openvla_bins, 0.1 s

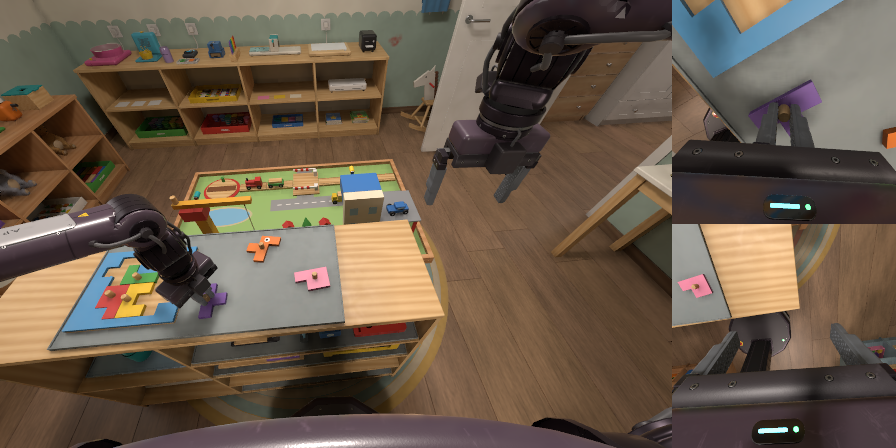R 216 -48 420, 1 65 76, 100 -3 2, 110. L -324 182 628, 0 65 76, 46 -67 58, 13. Base. Camera 626, -1 -65 -76

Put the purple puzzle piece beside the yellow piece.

128 128 128 128 128 128 255 128 125 125 128 128 128 1 128 128 128
